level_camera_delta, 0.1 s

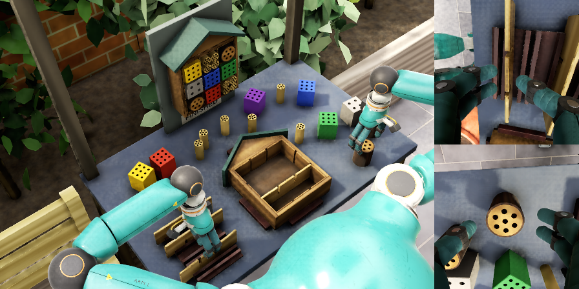R 376 1124 945, 0 100 -1, -80 0 -60, 71, tips 0 -45 146, 12 43 147, -12 43 147. L -88 1126 622, 10 99 -12, -61 16 78, 21, tips 0 20 145, 12 -19 147, -12 -19 146. Base. Camera 1222, -4 76 64, 100 5 0

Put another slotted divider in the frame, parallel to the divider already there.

R500500500500500500501t500500499i500500500m500500500 L479500480499499500501t500499500i500500500m500500500
